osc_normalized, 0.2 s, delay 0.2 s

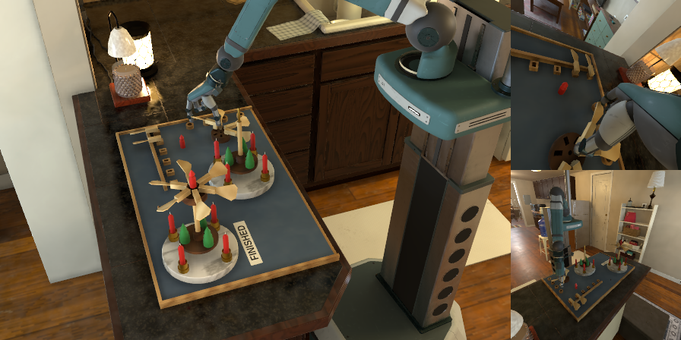R 507 -401 975, -5 13 -99, 66 -74 -14, 53, tips 15 0 125, 16 92 126, 7 45 63. Base. Camera 955 994 2008, -31 -70 -65, -91 41 -1

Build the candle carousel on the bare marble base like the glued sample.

[-0.003, -0.003, 0.045, 0.000, 0.000, 0.000, 0.21, 0.000, 0.000, 0.000, 0.000, 0.000, 0.000, 0.000, 0.000, 0.000, 0.000, 0.000, 0.000]
